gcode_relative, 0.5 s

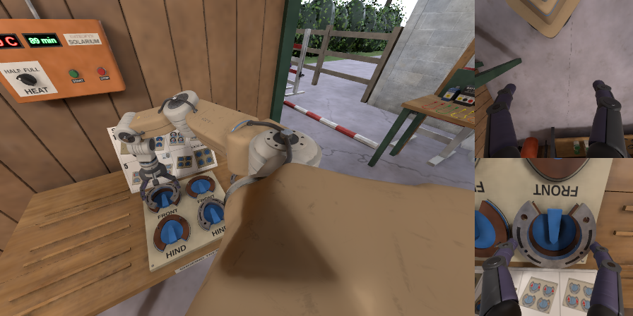R 464 -450 65, 0 0 -100, 74 67 0, 120, tips 0 -68 147, 0 68 148. L 307 313 97, 0 0 -100, -63 77 0, 126, tips 0 74 147, 0 -73 147. Base. Head -75 39. Camera 42 -84 618, 20 -75 -63, -97 -26 0

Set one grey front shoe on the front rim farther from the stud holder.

T1 G91 G1 X1.0 Y-3.2 Z-12.5 A-1.0 B-1.1 C0.0 S104.7
